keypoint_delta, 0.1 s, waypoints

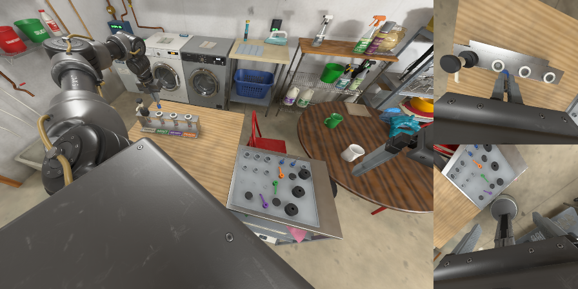R 303 233 81, 0 100 0, 75 0 -67, 110. L -339 499 695, 2 99 13, 99 -1 -13, 9. Base. Head 42 53. Camera 1592, 0 80 60, 100 0 0

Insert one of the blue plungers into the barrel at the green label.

R502500500 L479520506493501500502501499 B500500501 E498500
